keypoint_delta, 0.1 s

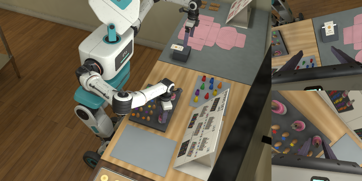R 177 1171 939, 0 100 -1, 19 -1 -98, 50. L 375 989 1461, 0 100 0, 44 0 90, 128. Base. Camera 1223, 1 71 70, 100 -2 0

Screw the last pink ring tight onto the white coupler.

R500500499471499488529501515 L500500500 B500500500
